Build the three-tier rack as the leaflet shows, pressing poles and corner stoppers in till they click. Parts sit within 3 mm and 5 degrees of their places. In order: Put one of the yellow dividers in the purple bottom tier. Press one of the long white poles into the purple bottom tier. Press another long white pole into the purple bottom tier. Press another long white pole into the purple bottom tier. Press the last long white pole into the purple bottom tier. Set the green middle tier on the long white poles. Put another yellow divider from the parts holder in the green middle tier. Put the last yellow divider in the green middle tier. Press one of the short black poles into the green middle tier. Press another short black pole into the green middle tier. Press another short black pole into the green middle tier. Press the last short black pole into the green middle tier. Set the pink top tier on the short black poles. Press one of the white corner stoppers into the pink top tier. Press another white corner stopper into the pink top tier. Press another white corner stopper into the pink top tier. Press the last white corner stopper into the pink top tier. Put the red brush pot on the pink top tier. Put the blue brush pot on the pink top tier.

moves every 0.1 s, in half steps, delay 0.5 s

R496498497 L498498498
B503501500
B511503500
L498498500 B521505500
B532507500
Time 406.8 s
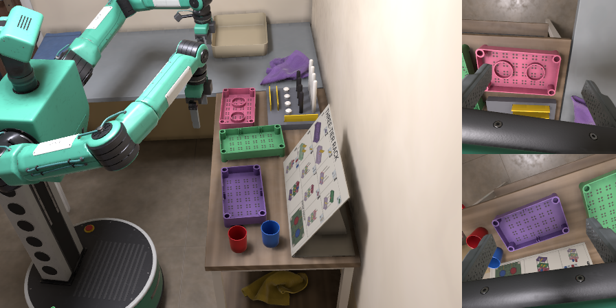C542 R458733562500600500515500599110e412691482 L455748681499600500515500599110e374710723

B541510501
B548512501
R498498500 B553513500
B557513500
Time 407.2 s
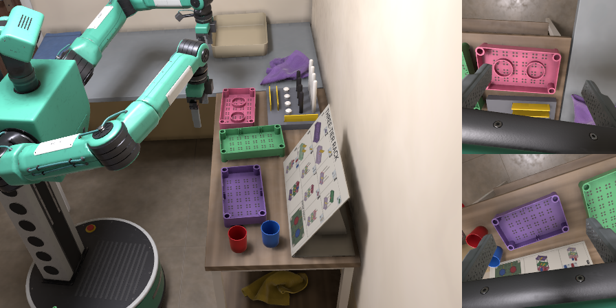C542 R463732562500600500515500599110e416691483 L460748681499600500515500599110e378710723

B558514501
B556513501
B551512500
B546511500
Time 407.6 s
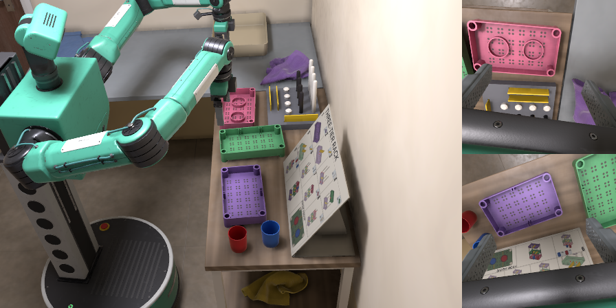C542 R482733564500600500515500599110e435691485 L479748683499600500515500599110e397710725

B538509500
B529507500
B518504500
B508502500
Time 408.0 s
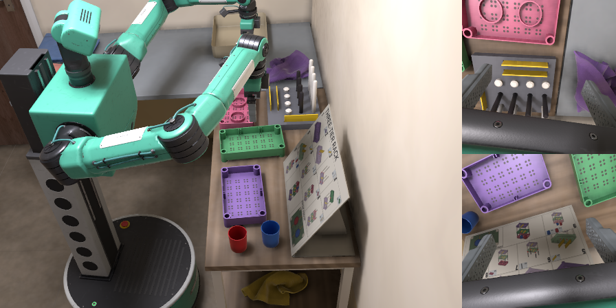C542 R508733567500600500515500599110e459691487 L505748686499600500514500599110e421710727

hold
hold
hold
hold
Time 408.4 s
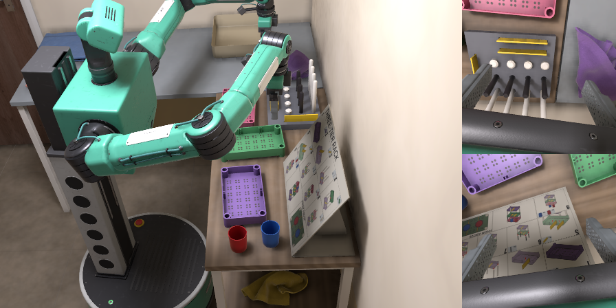C542 R519733568500600500515500599110e472691488 L516748687499600500514500599110e433710729

R501482496 L500484498
R496460489 L500468492500500500460
R495436464 L510462471500498498460
R496428436500502500478 L524472448500496500460
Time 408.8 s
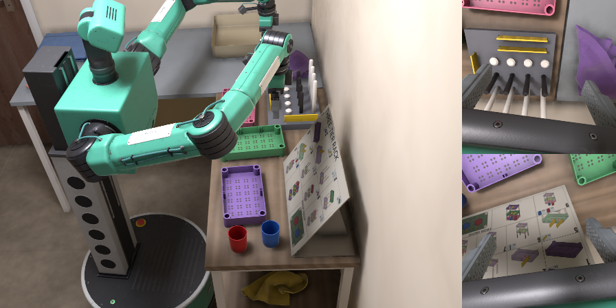C542 R518733568500600500515500599110e473691488 L515748687499600500514500599110e434710729

R498440406 L539494426500494500460
R499466390e469490429 L546516413500492500460e563458457
R498486384500502500500e456482422 L548532410500492498500
R496496383e454486422 L548538412500494498500
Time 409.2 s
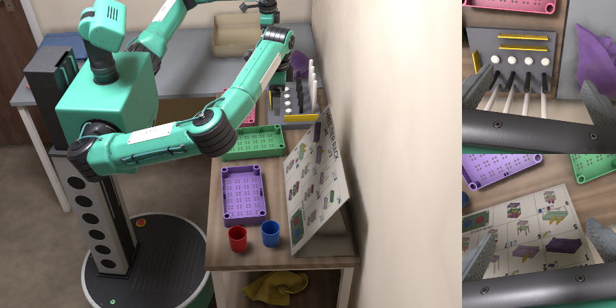C542 R518726565500600500515500599110e471688487 L517743685499600500514500599084e436708727

R494506385e460506423 L543546417498494498500
R496512383500502500500e464520426 L542552419498494498500
R497516381 L541562425500494498500
R497516381498502502500 L538570430500494500500
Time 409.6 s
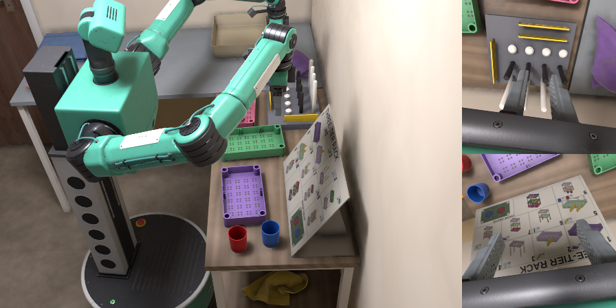C542 R518718541500600501516499599088e464685472 L527747666499600501509499600026e448699719

R496516383498502502500 L532580441
R498516385e461524441 L525590454498496498500e548520461
R496516385500502500500e458522445 L516598471e538526473
R496516385e459524451 L507598483e530534481
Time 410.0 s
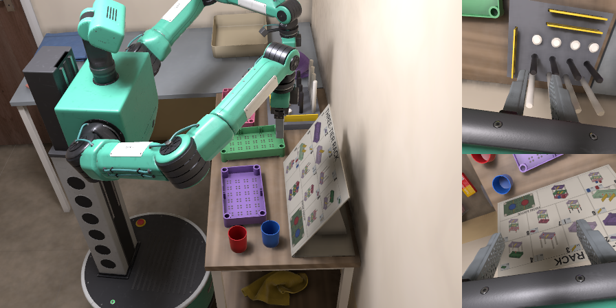C542 R518720517500600501517499599088e454687456 L536759650499600501504499600026e461697709

R496518383500504500500e460526455 L501592494e525538487
R498518385 L498578500e518530489
R497518389 L498554502e514524492
R496520395498502500500 L498532502
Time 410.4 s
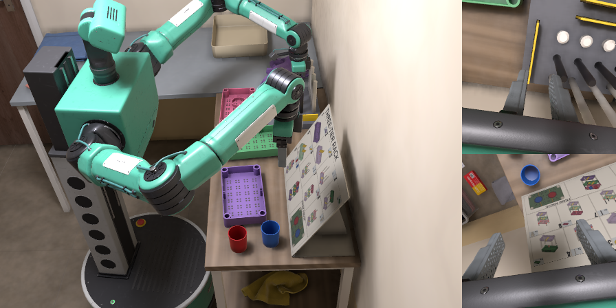C542 R518724493500600500518500598088e446692443 L541778641500600500502500600026e471701701

R497518412 L498514502
R497514434
R499512455
R498510471
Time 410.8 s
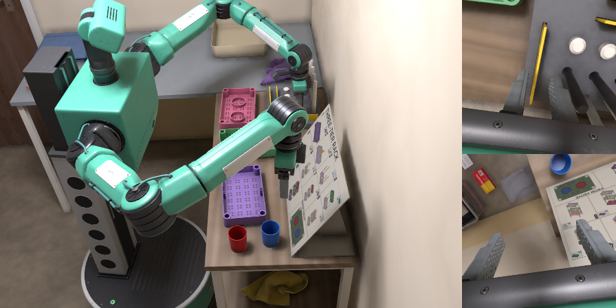C542 R517728472500600501520499598088e437697434 L541792641500600500502500600026e474707700

R499506485
hold
hold
hold
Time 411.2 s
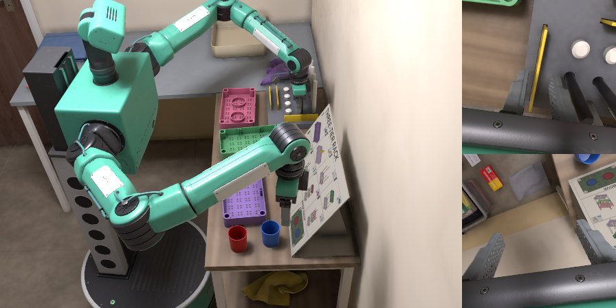C542 R517732457500600500521500598088e432701430 L541794641500600500502500600026e475708700

hold
hold
R495496503
L496496499
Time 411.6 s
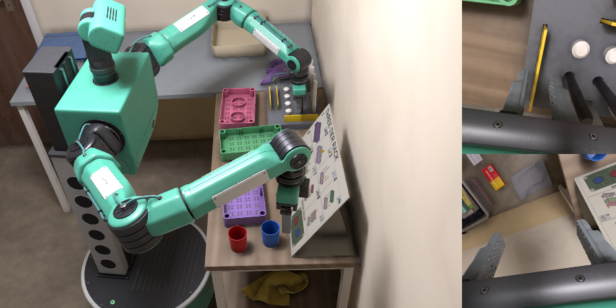C542 R517733455500600500521500598088e432702429 L541794641500600500502500600026e474708700

hold
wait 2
R498498500 L498510500
L498524500502500502500
L498538500
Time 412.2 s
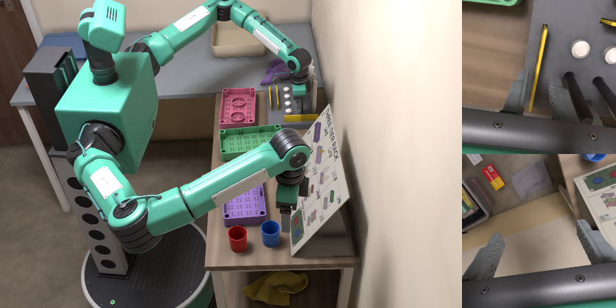C542 R517732456500600500521500598088e432701429 L541794641500600500502500600026e474708700

L498544500
L498536502
L498522502
L498508500
hold
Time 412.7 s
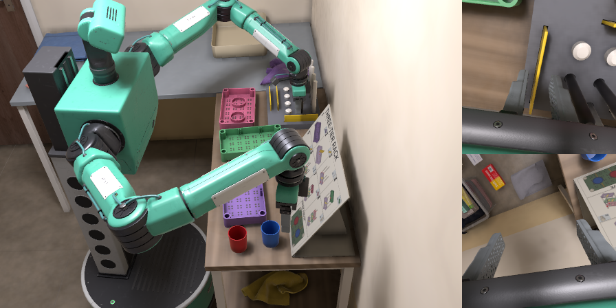C542 R517732456500600500521500598088e432701429 L541797641499600500502500600026e476710699

hold
L498498502500500500474
hold
hold
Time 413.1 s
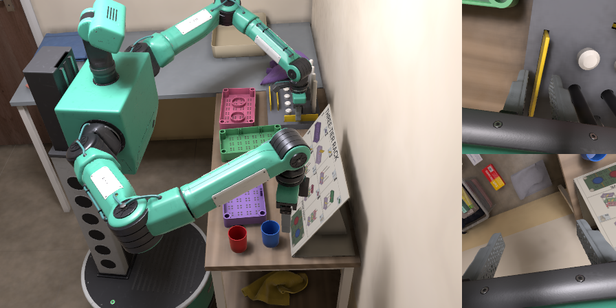C542 R517732456500600500521500598088e432701429 L541804641499600500502500600026e477713698

L498498500
hold
hold
L498482500e501488496
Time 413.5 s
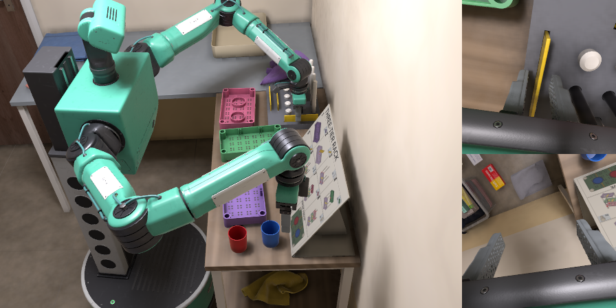C542 R517732455500600500521500598088e431701429 L541804641499600501502499600013e477713698

L498460500
L496426497
L491404492
L481398472500498500500e491456496
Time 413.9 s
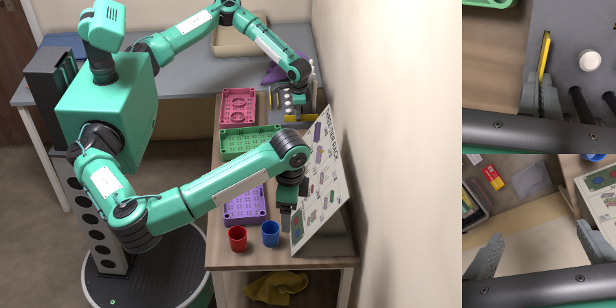C542 R517732456500600500521500598088e432701429 L541804641499600501502499600003e477713698

L467408451e496454487
L453432428e507462477
L446456414500498500500e514470468
L441480405e525478458
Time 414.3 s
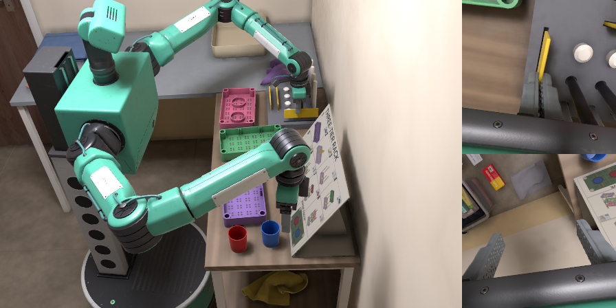C542 R517732456500600500521500598088e431701429 L540791640499600500502500600003e474707700

L440494403e527482454
L440506403498498500500e533488447
L439514405e533490443
L439516405e535490437
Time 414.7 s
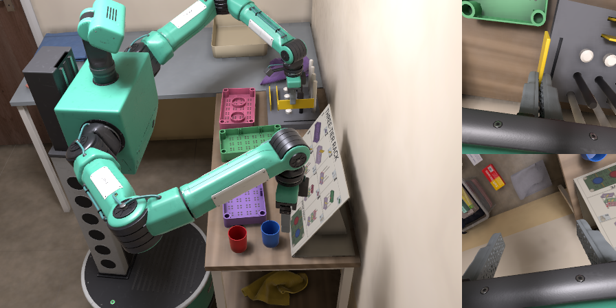C542 R517732455500600500521500598088e432701429 L532777626500600501500499600003e474699696

L439518405500498502500e536494430
L439518405e537498426
L439520405498498500500e534496421
L441518405
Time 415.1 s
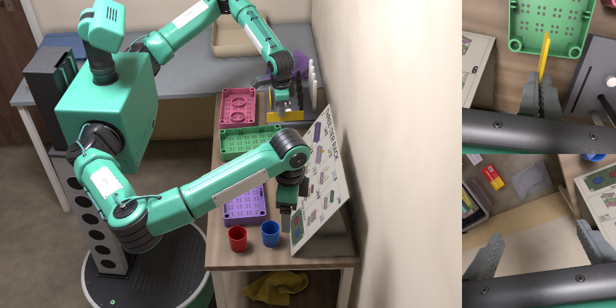C542 R517732455500600500521500598088e432701429 L520778606500600501499499600003e480695686

L439520407498498500500
L439520407
L439522407500498500500e524504401
L441522407e518504396
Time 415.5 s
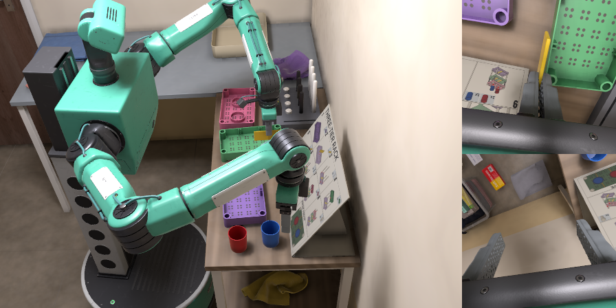C542 R517732455500600500521500598088e432701429 L507782586499600501498499600003e487693671

L441522407498498500500e512508394
L445522416498498500500
L455520430
L470520455
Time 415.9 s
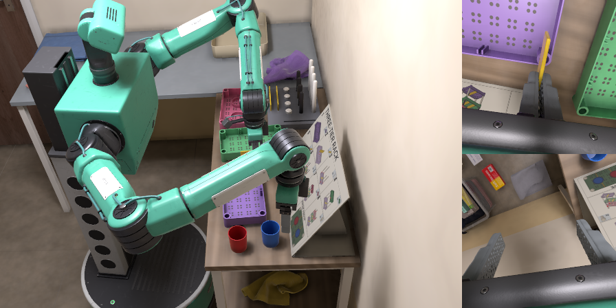C542 R517733455500600500521500598088e432701429 L495786566500600501496499600003e493693652

L484516478
L493510493
hold
hold
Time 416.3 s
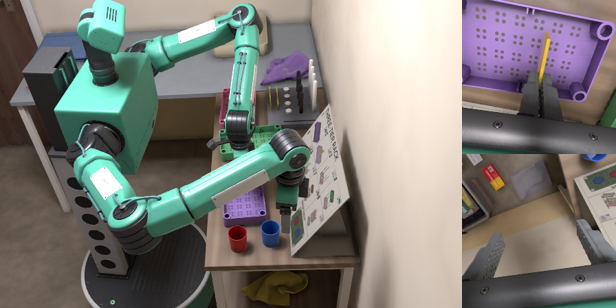C542 R517733455500600500521500598088e432701429 L484791548500600501495499600003e494695632

hold
hold
hold
L499498504
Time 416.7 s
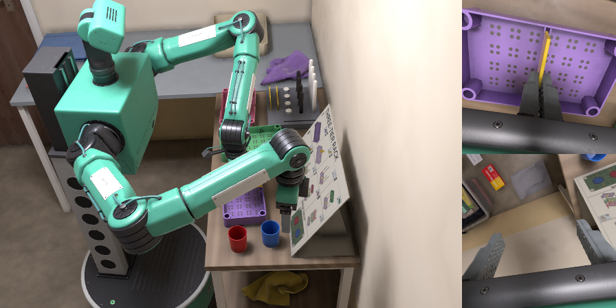C542 R517732455500600500521500598088e432701429 L482794545500600500495500600003e495697628

hold
L499498504
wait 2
L497500504
L497506506
L497514507
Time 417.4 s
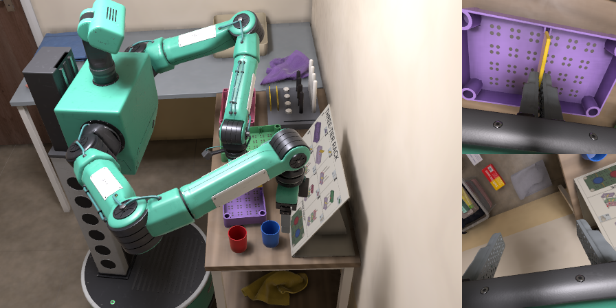C542 R517733455500600500521500598088e432701429 L482794545500600500495500600003e495697628

L499516506
L499512504
L497506504
L497504504
L498502502
L498500502
